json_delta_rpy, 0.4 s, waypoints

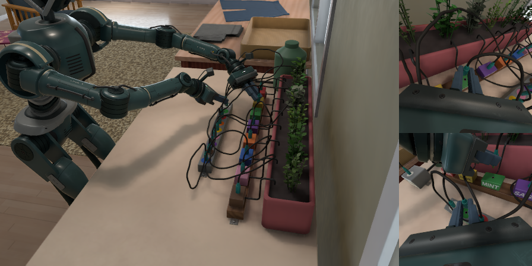R 626 134 91, 66 52 -54, 62 -78 0, 12. L 756 130 118, 67 -51 -55, -61 -79 0, 12. Base. Camera 846 -1152 780, -21 81 -54, 97 23 -3

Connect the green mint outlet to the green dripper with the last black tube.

{"right": {"position": {"x": -2.8, "y": 3.3, "z": -9.5}, "rotation": {"roll": -0.1, "pitch": 0.0, "yaw": 0.0}, "grip": 0.00}, "left": {"position": {"x": -3.2, "y": -3.0, "z": -9.2}, "rotation": {"roll": 0.0, "pitch": -0.5, "yaw": 0.0}, "grip": 0.00}, "base": {"forward": 0.2, "left": -0.1, "turn_left": 0.0}}
